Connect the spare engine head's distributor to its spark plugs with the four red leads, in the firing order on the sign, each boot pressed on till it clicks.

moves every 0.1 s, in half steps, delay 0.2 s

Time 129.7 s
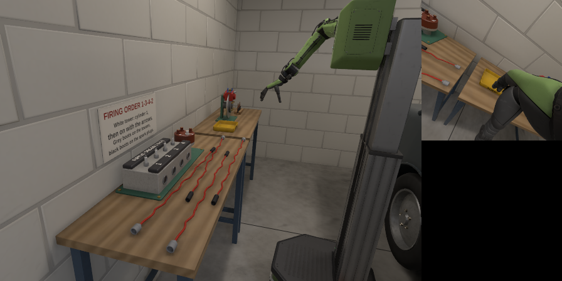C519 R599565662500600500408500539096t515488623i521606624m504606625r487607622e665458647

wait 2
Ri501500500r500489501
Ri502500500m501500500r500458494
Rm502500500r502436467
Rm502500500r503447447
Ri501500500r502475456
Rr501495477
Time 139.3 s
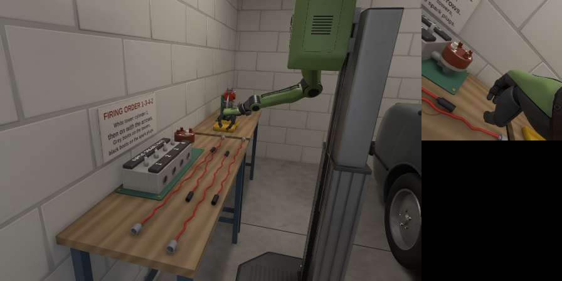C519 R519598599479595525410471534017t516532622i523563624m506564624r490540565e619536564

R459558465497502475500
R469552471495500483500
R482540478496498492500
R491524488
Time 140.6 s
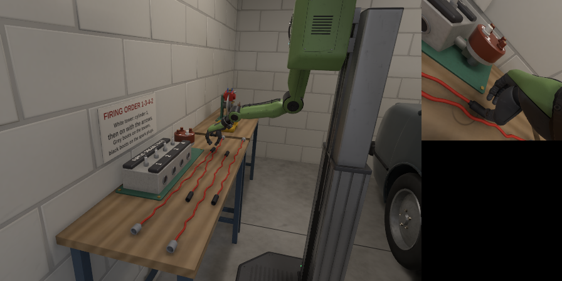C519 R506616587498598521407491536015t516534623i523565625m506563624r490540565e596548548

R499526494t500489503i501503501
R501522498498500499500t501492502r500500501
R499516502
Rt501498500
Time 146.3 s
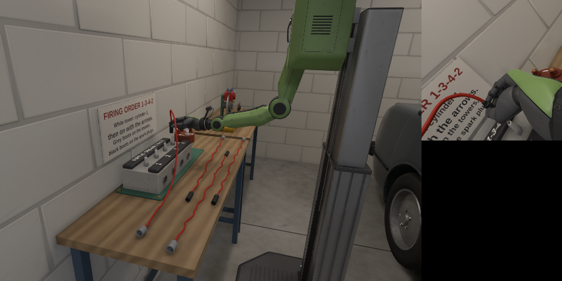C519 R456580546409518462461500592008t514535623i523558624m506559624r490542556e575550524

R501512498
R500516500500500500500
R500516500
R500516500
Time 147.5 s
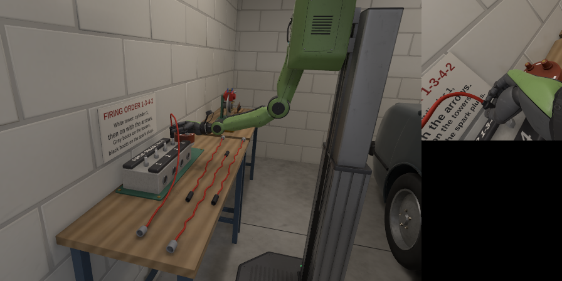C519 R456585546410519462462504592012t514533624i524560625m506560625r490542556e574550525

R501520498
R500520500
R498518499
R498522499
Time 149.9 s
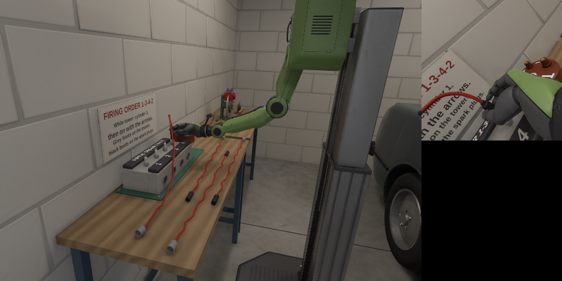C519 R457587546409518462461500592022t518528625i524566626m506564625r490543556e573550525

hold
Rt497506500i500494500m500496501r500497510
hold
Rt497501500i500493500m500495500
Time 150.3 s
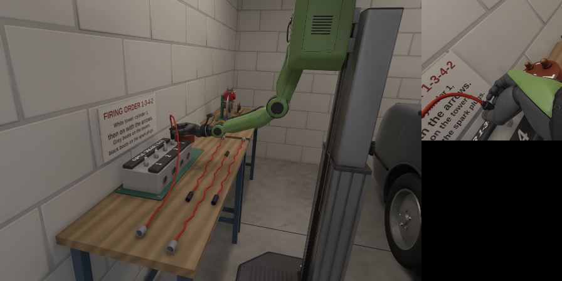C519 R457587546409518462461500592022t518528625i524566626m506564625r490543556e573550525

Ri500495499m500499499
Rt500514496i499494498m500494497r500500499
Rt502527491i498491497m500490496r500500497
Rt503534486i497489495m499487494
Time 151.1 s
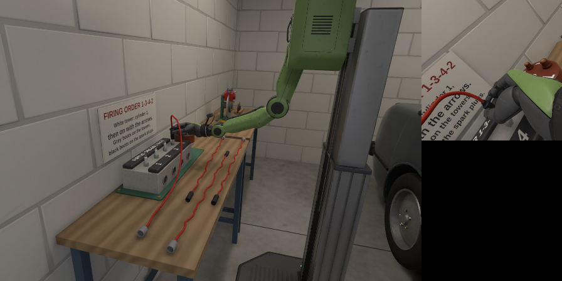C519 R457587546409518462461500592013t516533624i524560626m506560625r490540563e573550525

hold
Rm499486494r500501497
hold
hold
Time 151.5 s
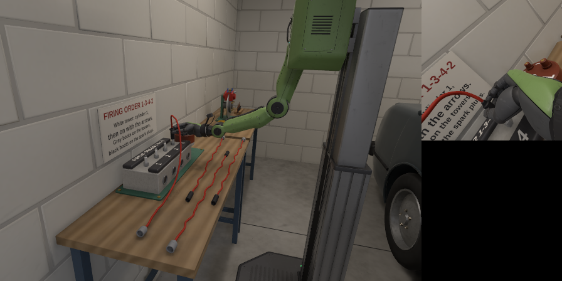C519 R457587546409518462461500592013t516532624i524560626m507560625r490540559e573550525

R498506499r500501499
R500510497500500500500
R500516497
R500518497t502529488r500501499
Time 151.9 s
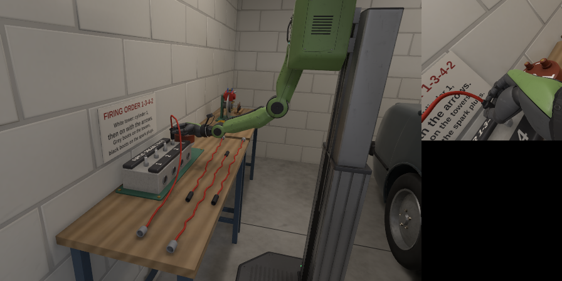C519 R457588546409518462461500592013t517532624i524560626m507560625r490541557e573550525

R501522496
R501520496
R501522496
R502526494
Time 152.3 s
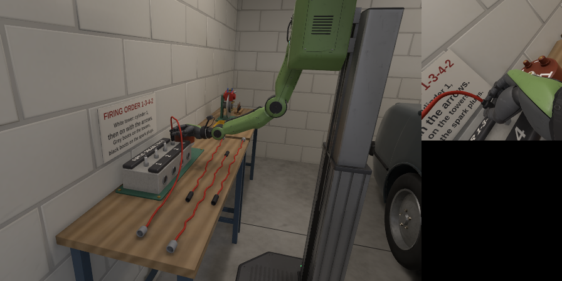C519 R457590546409517462461499592013t517533624i524560626m507560626r490543556e571549526

hold
R501522496
hold
Rt498528488m498485493r500501500
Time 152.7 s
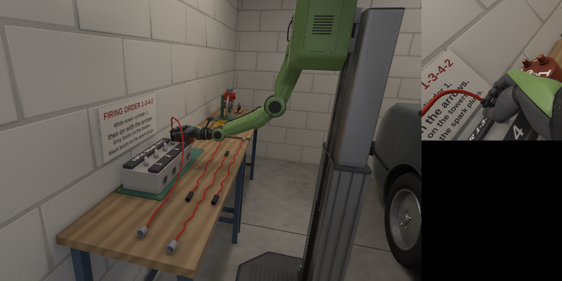C519 R457590546409517462461498592013t519533624i524561626m507561626r490543556e570549526

hold
R501518496
R500504497
R499492502
R497490500
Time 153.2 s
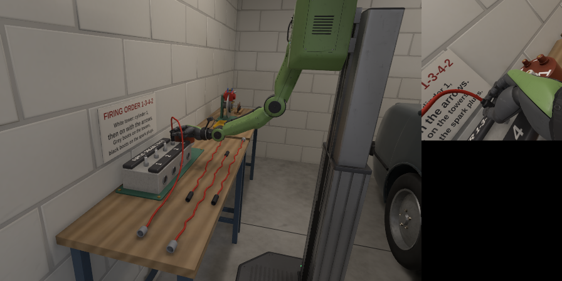C519 R457590546409517462461498592013t519533624i524561626m506561626r490543556e570549526

hold
hold
hold
hold
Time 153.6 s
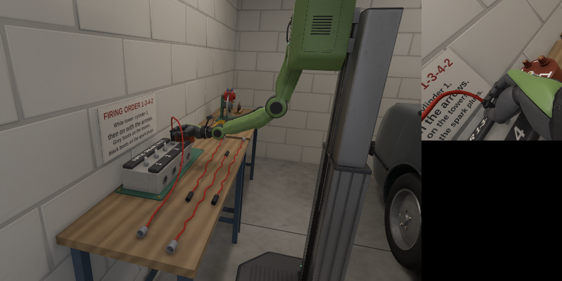C519 R457590546409519462461500592013t516533624i523560626m505561626r490543556e572549525

Rt500521492i499488496m500489495
Rt500507498i500496499m500496499
Rt500499500i500501500m500501500
Rt500498500i499503500m500502500
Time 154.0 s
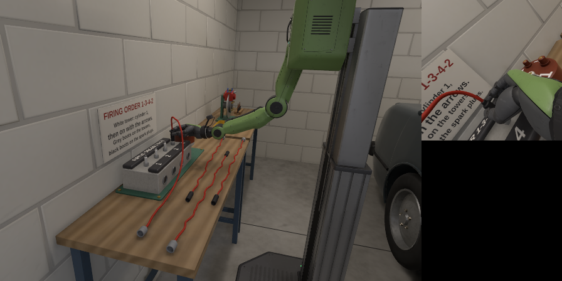C519 R457589546409518462461500592013t516533624i523560626m505561626r490543556e572549525

Rt500498500i499504500m500504500
Rt501497500i500505500m500504500
Rt500494500i500506500m500506500r500498504
Rt500496500m501504500r500497506
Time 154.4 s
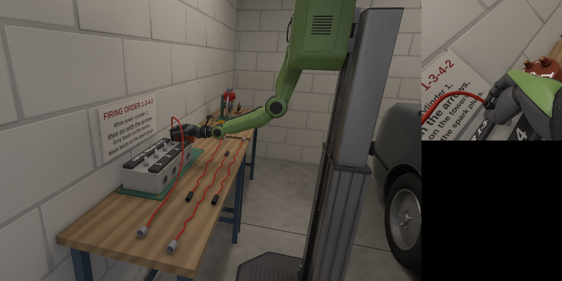C519 R456589546409518462461500592019t515529624i523564626m505564626r490543556e572549525

Rr500497507
Rr500499506
R504502501
R513498503r500500503
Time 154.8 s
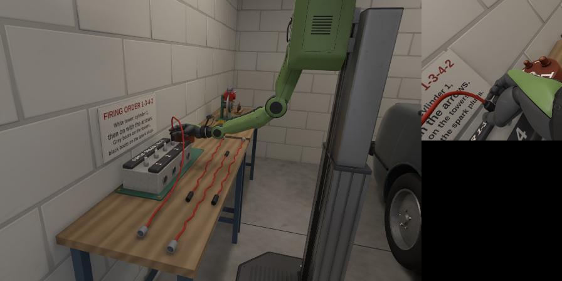C519 R457589546409518462461500592028t516525624i523569626m506568626r490540562e572549525

R525492504
R538482504
R548472504502500501500
R550460504
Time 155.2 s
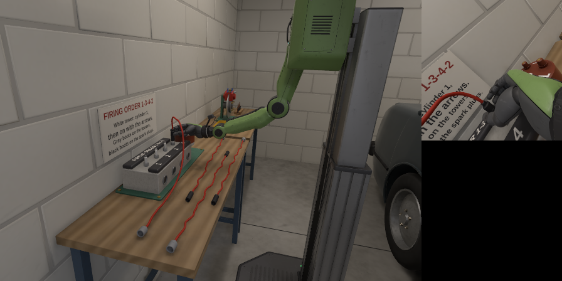C519 R459588546409518462462500592029t516525624i523569626m506568626r490540566e575550525

R550448504503500502500
R546438503504500501500
R542430505508498499500
R529424515515498497500
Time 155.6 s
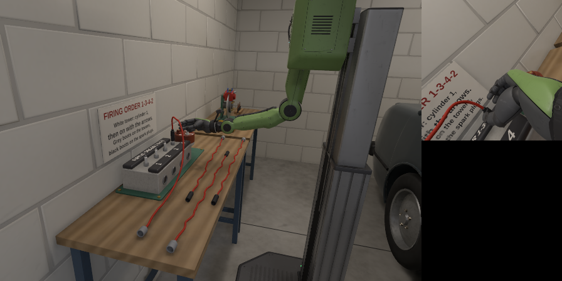C519 R469581547409518463462498592029t516525624i523569626m506568626r490540566e588552524

R515424527521496496500
R498436534522496495500
R487452536521498493500
R481468531516498492500
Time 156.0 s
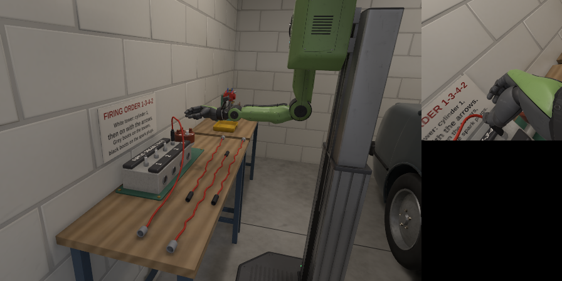C519 R476564551410525464460488591029t516525624i523569626m506568626r490540566e599551529

R480478522512500491500
R486488512
hold
hold
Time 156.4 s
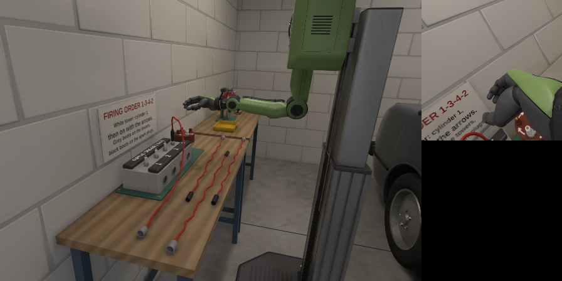C519 R473559557412533466459482589029t516525624i523569626m506568626r490540566e596551533

hold
B496500500
B484500500
B468500500
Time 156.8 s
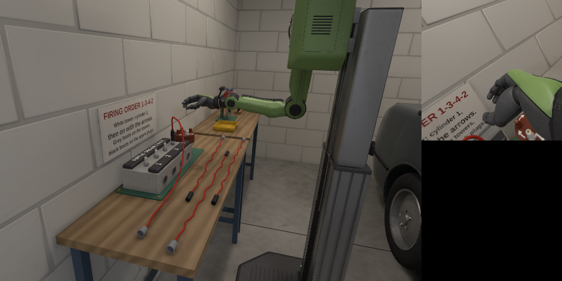C519 R472558557412534466459481589029t516525624i523569626m506568626r490540566e596551534

B454500500
B446500500
B446500500
B452500500
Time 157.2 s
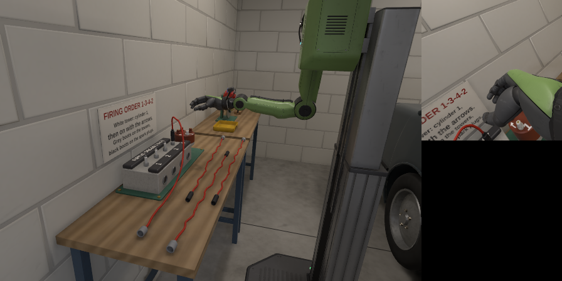C519 R485558554412534466459481589029t516525624i523569626m506568626r490540566e606551531

B465500500
B482500500
B495500504
B501500514
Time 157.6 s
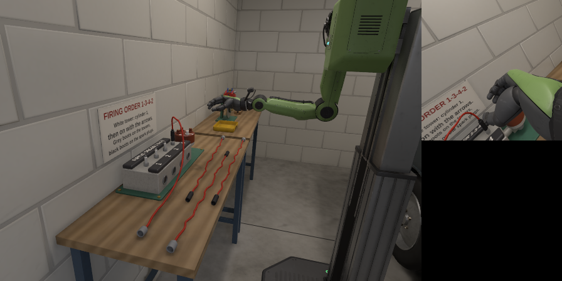C519 R504557549412534466459481589029t516525624i523569626m506568626r490540566e625551526

B501500527
R500500497 B501500540
B500500552
R501498496 B500500562
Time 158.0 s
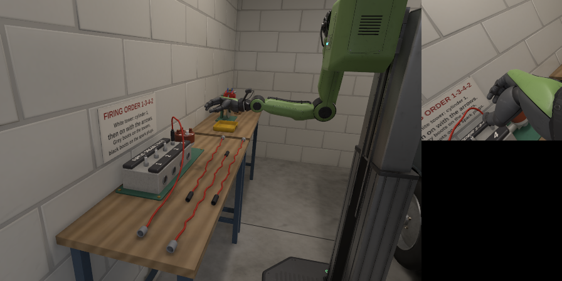C519 R497558540415534461453481586029t516525624i523569626m506568626r490540566e622551525

B499500570
B500500575
R498500499 B500500579
B500500581
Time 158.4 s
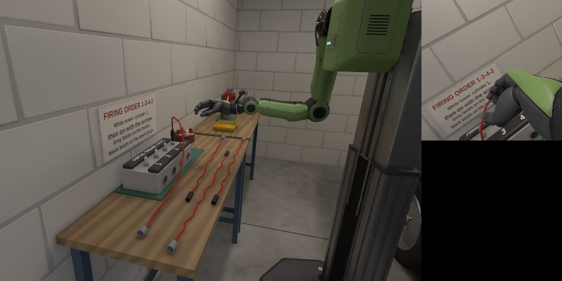C519 R486558513424534445437481576029t516525624i523569626m506568626r490540566e612551522

B500500581
R501500498 B500500577
B500500572
B500500565
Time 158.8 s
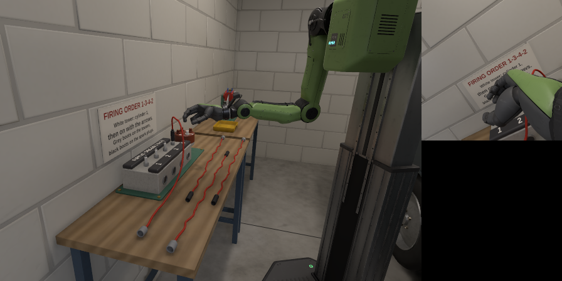C519 R480558479438534429422481559029t516525624i523569626m506568626r490540566e600551517

R502500501 B500500556
B500500545
R500500503 B500500534
B500500521
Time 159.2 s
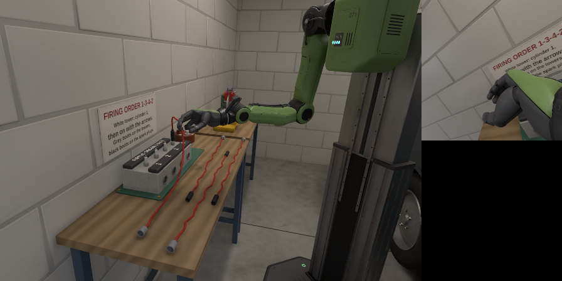C519 R480558454451534420413481545029t516525624i523569626m506568626r490540566e592551511

R500500503
R500500503
hold
hold
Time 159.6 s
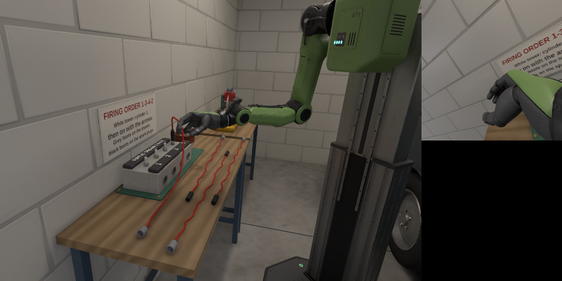C519 R481558449454534418411481542029t516525624i523569626m506568626r490540566e591551510

hold
hold
R500504500
R500514500e500514500
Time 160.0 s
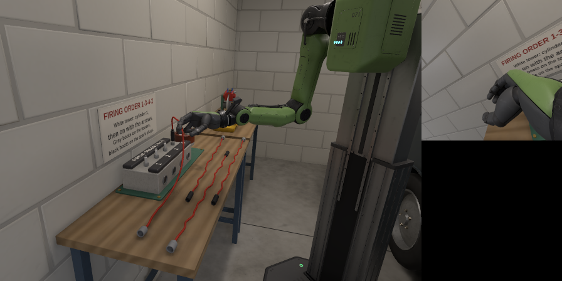C519 R481558450454534418411481542029t516525624i523569626m506568626r490540566e591551510

R500528500e500530500
R500542500e500542500
R500550500e501544498
R500556500e501544498
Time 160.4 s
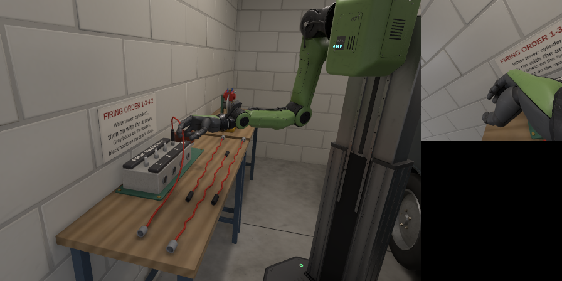C519 R481562450454534418411481542029t516525624i523569626m506568626r490540566e591554510

R500550500e501544498
R500542500e500544500
R500540500e500544500
R500540500e500544500
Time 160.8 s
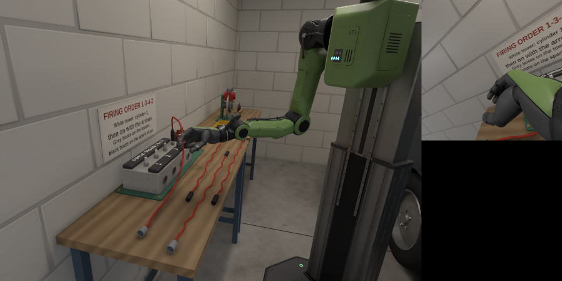C519 R481574450454534418411481542029t516525624i523569626m506568626r490540566e591565510

R501544498e500544500
R501542498e500544500
R500544500e500544500
R500542500e500544500
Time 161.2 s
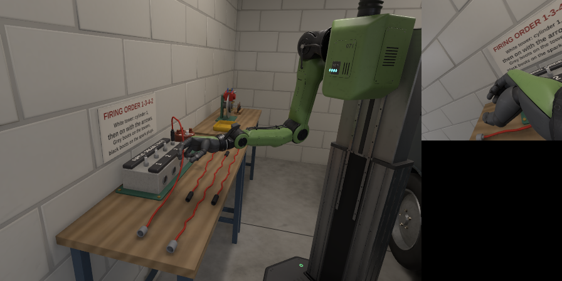C519 R481583450454534418411481542029t516525624i523569626m506568626r490540566e591574510

R500540500e500544500
R500532500e499544502
R500522500e499532502
hold
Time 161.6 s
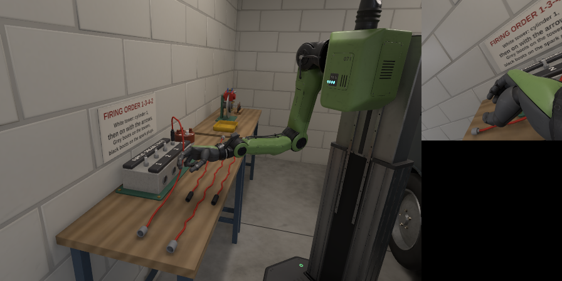C519 R481590450454534418411481542029t516525624i523569626m506568626r490540566e591581510

hold
hold
hold
R487514484508500496500
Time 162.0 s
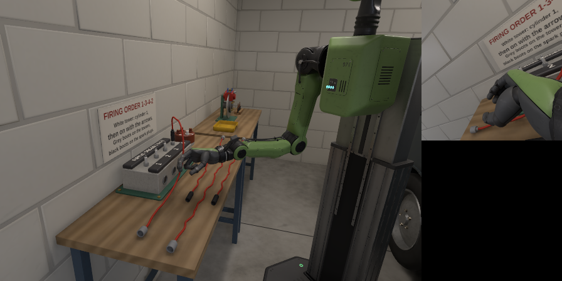C519 R481592450454534418411481542029t516525624i523569626m506568626r490540566e591585511

R471528469516500492500
R457538451524498489500
R453540443530494485500
R454534439532492485500
